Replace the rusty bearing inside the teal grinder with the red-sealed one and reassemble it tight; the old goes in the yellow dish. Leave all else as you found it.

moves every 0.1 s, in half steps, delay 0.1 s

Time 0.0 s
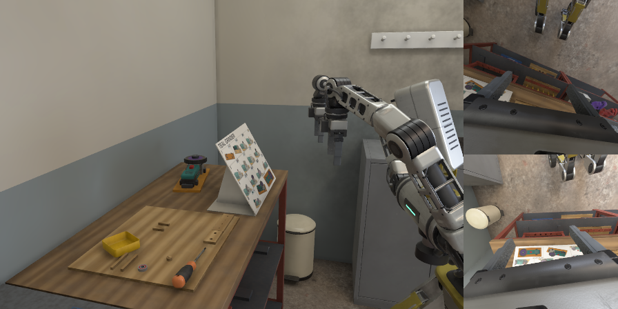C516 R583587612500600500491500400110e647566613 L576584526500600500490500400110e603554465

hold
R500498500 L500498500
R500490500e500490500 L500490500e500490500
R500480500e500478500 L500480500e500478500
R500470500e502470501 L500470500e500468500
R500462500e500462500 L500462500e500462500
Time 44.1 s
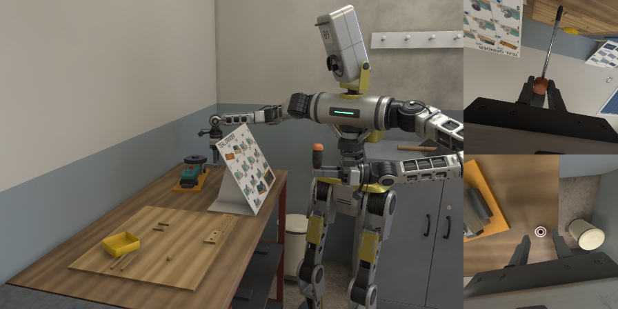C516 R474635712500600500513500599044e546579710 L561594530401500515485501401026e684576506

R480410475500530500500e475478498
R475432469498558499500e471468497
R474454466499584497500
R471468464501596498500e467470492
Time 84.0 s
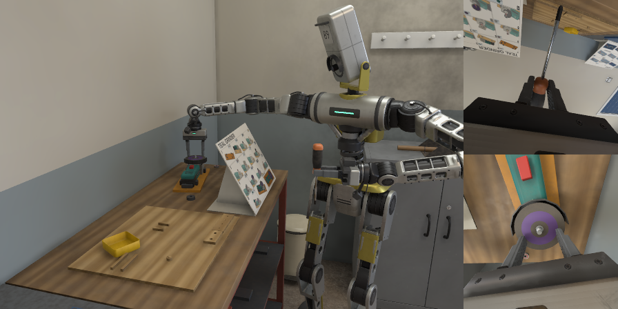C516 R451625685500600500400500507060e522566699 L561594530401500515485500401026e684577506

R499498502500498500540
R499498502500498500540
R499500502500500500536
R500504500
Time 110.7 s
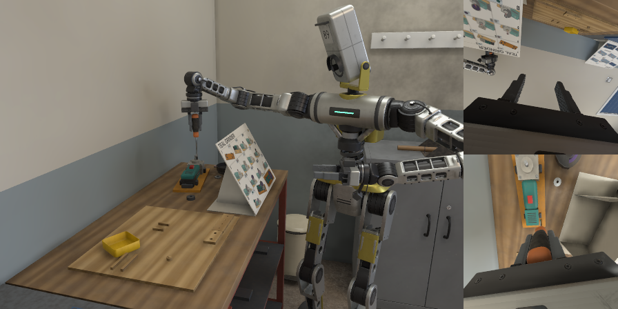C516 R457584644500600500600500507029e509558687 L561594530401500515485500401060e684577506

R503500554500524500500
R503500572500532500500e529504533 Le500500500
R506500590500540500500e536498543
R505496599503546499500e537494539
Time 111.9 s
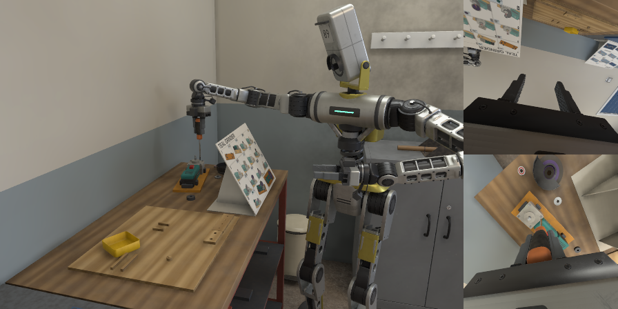C516 R458595675500600500580500441029e523557700 L561594530401500515485501401060e684577506

hold
R500510500503500499500
R500520500
R500524500
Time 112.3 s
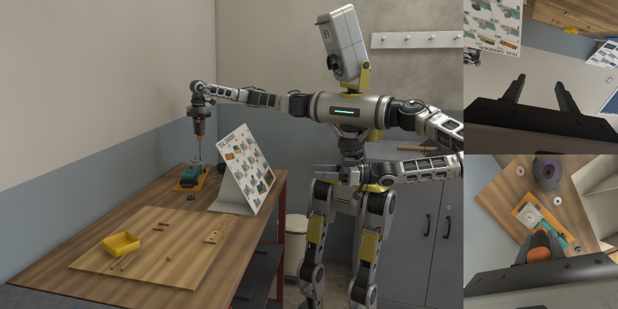C516 R458597675500600501580500440029e523557700 L561594530401500515485500401060e684577506

R500522500500492500500
R498512499500452500500
R498508499500410500500
R497508501500390500500e502502501
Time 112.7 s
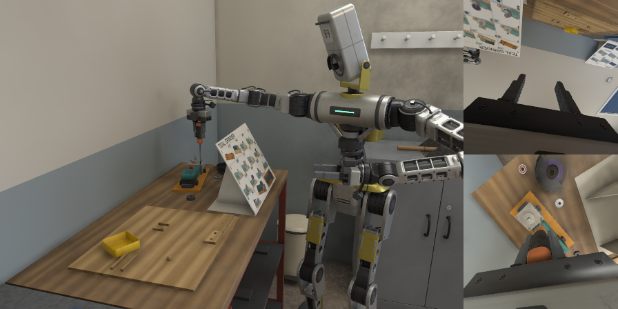C516 R458599674500600501592501461029e523556701 L562594530401499515485500401060e684576506

R497508501500384500500e503506502
R498506499500384500500e503504502
R498506499500384500500
R498506499500384500500
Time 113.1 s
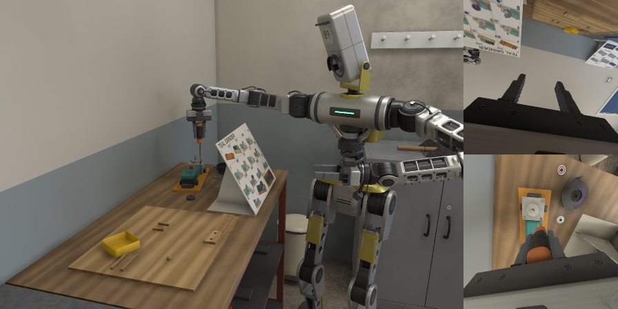C516 R457600674499600501590500543029e523557701 L562594530401500515485500401060e684577506

R499508502500384500500
R499508502500384500500e502504504
R497508501500386500500e503508502
R497508501500386500500e502504501
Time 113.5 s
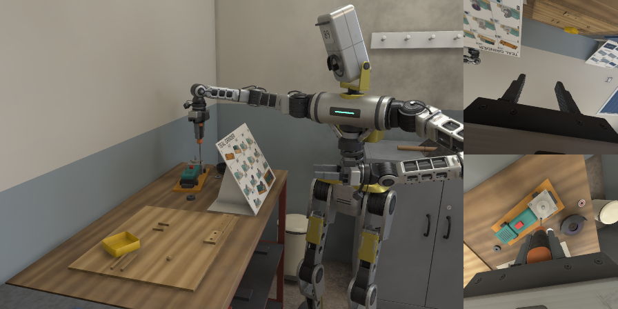C516 R458600674498600500527500596029e524557701 L562594530401499515485500401060e684577506

R498508499500384500500e502500501
R498508499500384500500e502500501
R497508501498384499500e500502500
R499508502498386499500
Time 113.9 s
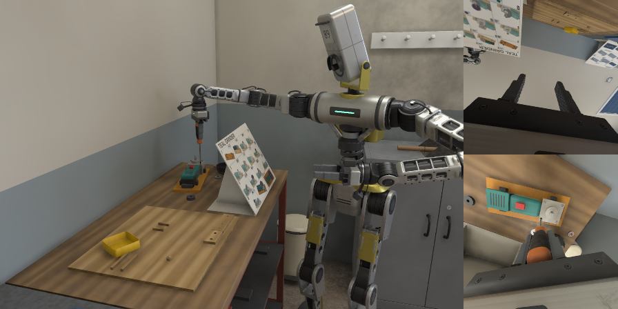C516 R458600674499600500445500584029e524557701 L562594530401499515485500401060e684577506

R500508500497386501500
R500508500500384500500
R498508499500384500500e500500500
R498508499498384499500e497506498
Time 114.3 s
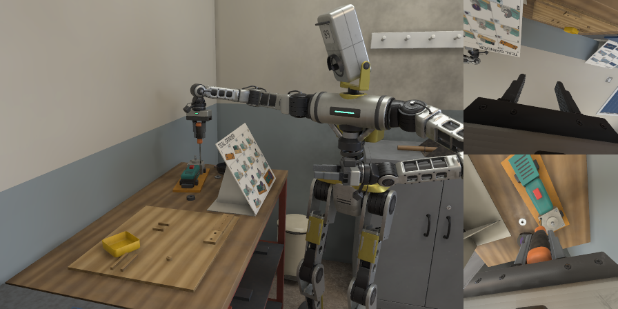C516 R458600674500600499401500514029e524556701 L562594530401500515485500401060e684577506

R497508501498384499500e498504499
R500508500498384499500e498502499
R500508500500384500500
R498508499500384500500
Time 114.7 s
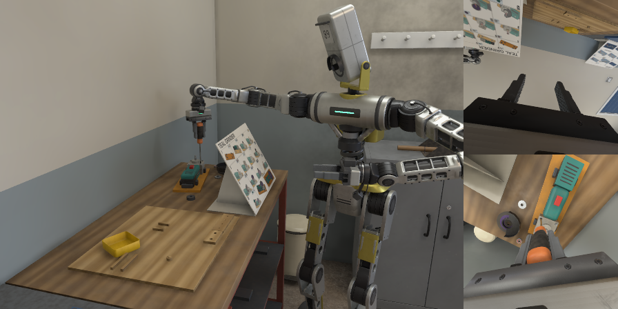C516 R458600674501600499425500434029e523557701 L562594530401500515485500401060e684577506

R497508501498394499500
R497508501498432499500
R498508499500474500500
hold
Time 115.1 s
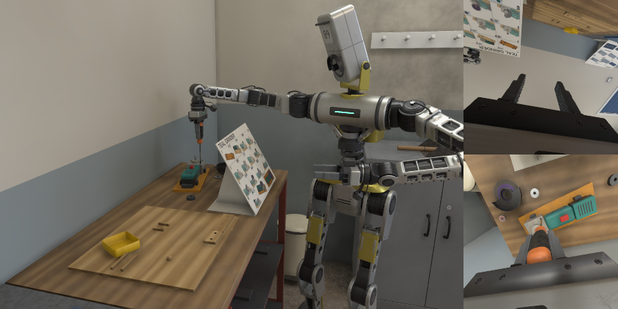C516 R458600674501600500476500403029e523556701 L562594530401500515485500401060e684577506

hold
R500498500
R500490500498508499500
R500488500498548499500e496508499
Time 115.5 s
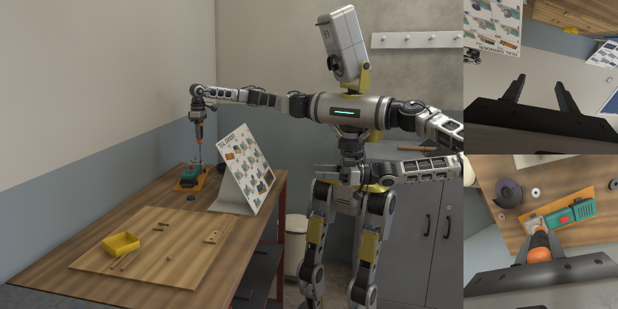C516 R458599674501600500477501403029e523556701 L561594530401500515485500401060e684577506

R500492500500592500500e498508499
R498498499502614501500e500502500
R500500500500616500500
R500500500500616500500
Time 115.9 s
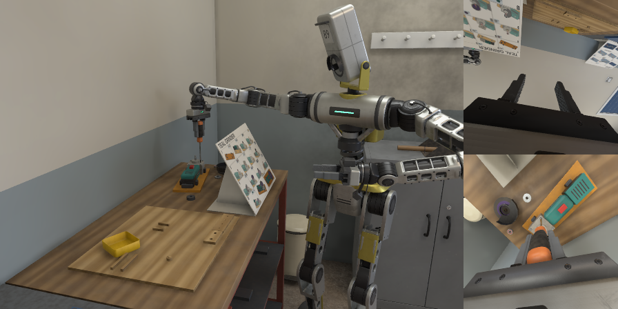C516 R457598674501600499428501430029e523557700 L561594530401500515485500401060e684577506

R500498500500618500500e503500502
R498500499500618500500
R500500500500616500500
R500500500500616500500e502506504
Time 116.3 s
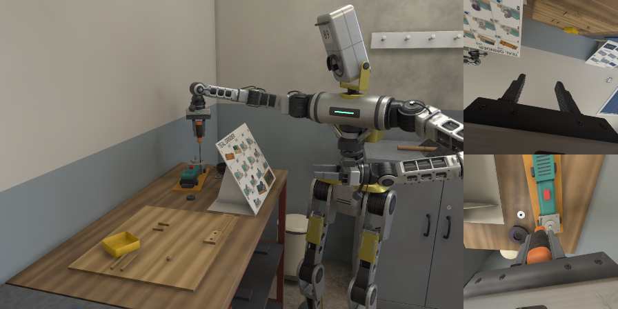C516 R457598674500600498402501521029e523556701 L561594530401500515485501401060e684577506

R500498500500618500500
R500500500500618500500
R500500500500618500500
R500500500500618500500e497504501
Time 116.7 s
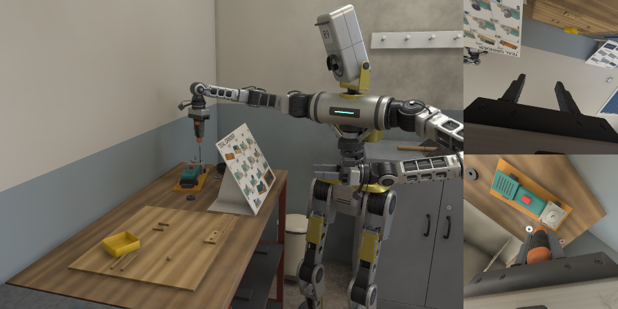C516 R457598674499600499444501583029e524557701 L561594530401500515485500401060e684577506

R500500500500618500500
R500500500502616501500
R502498501500616500500
R500498500500618500500e496506499
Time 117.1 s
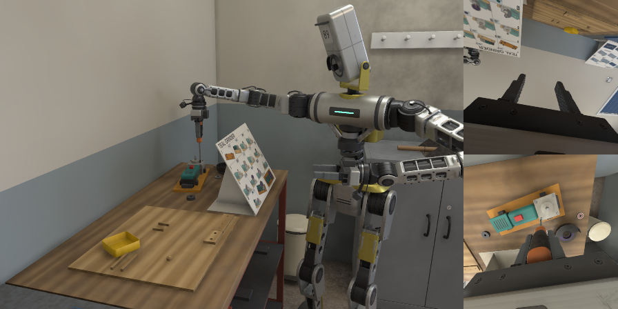C516 R457598674498600500528500596029e524557701 L561594530401500515485500401060e684577506

R499500502500618500500
R500500500500618500500
R500500500500618500500
R500500500500618500500e498500499
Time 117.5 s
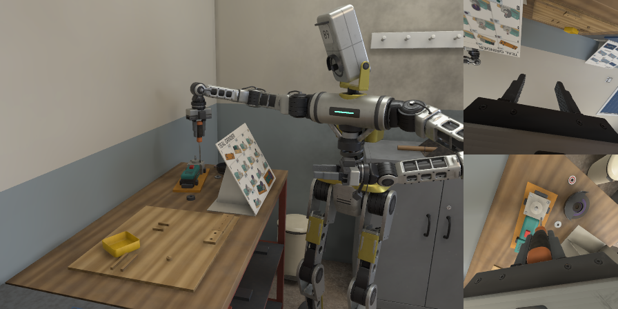C516 R457598675499600502595501530029e523557701 L561594530401500515485500401060e684577506

R500502500500608500500
R500510500500568500500
R501516498498518499500
R500512500498456499500
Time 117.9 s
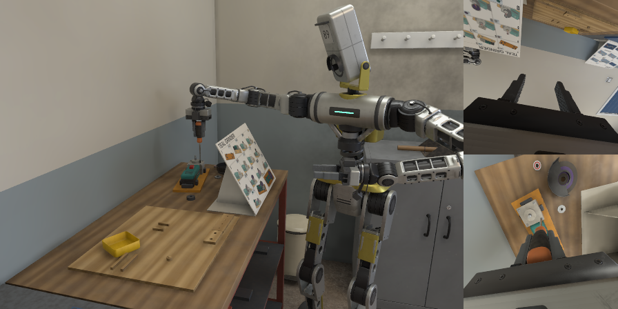C516 R457599674500600501595500468029e523557701 L561594530401500515485500401060e684577506

R500506500500408500500e502506504
R498506499500386500500
R498506499500380500500
R498506499500380500500
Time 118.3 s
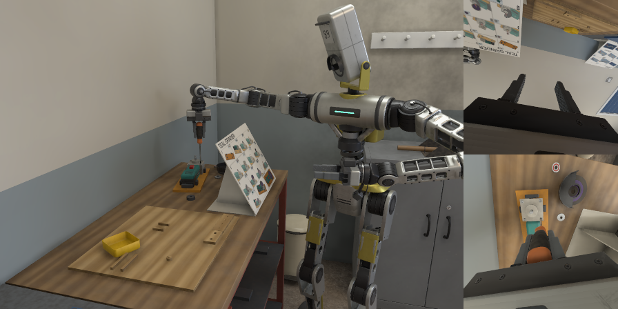C516 R457600674500600501595500532029e523557701 L562594530401500515485500401060e684577506

R500506500499380502500e504504505
R499506502499380502500
R497506501500380500500
R498506499500380500500e501504503
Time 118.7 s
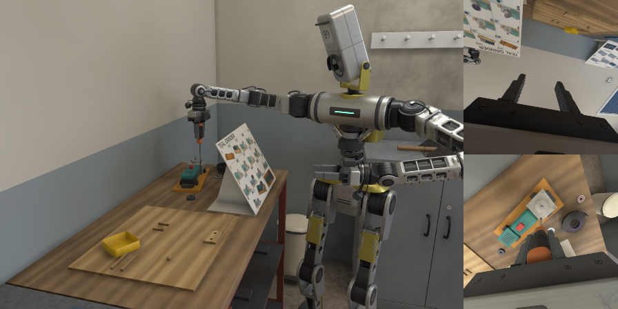C516 R458600674499600500535500594029e524557701 L562594530401500515485501401060e684577506

R498506499500380500500
R498506499497380501500
R498506499497380501500
R498506499497380501500e501506503
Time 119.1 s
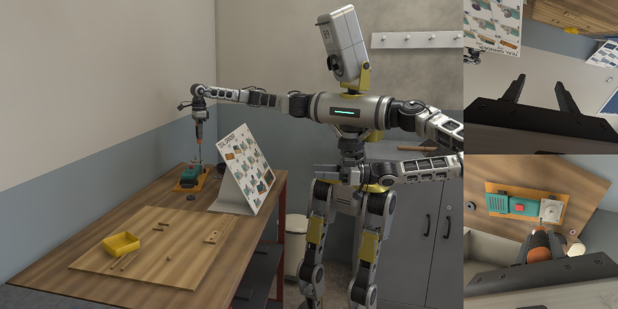C516 R457599674499600499451500587029e524556701 L562594530401500515485500401060e684577506

R498506499498380499500
R498506499498380499500
R500506500497380501500
R500506500497380501500e503500502
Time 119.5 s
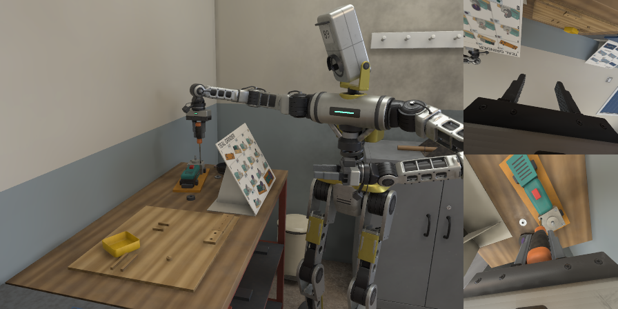C516 R457599674500600499404501528029e523557701 L561594530401500515485500401060e684577506

R500506500500380500500
R498506499500380500500e496506499
R500506500500380500500
R500506500498380499500
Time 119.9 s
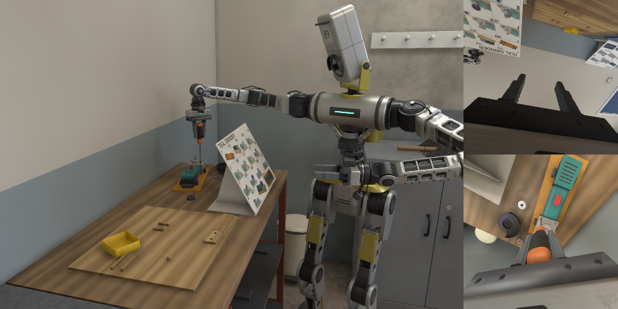C516 R458599674501600499423500436029e523557701 L562594530401500515485500401060e684577506

R500506500498388499500
R498506499500430500500
R498506499500472500500
hold
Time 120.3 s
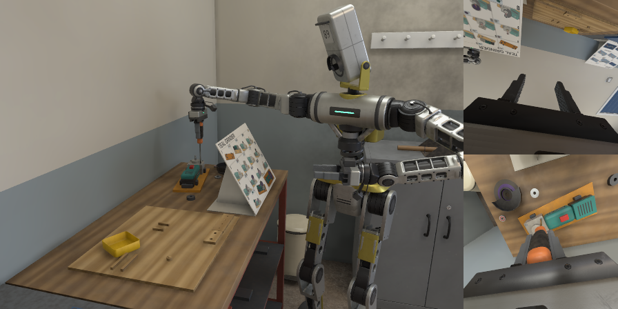C516 R458599674501600500476501403029e523556701 L562594530401500515485500401060e684577506

hold
R500496500
R500488500500508500500
R500488500500548500500e496508499
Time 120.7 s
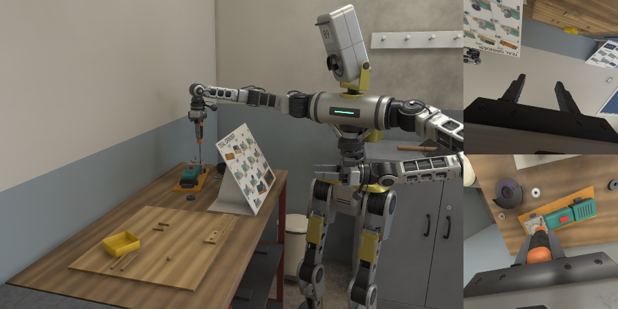C516 R457599674501600500477500403029e523556701 L561594530401500515485500401060e684577506

R500494500500592500500
R498498499500612500500
R500500500500616500500
R500500500500618500500e502506504
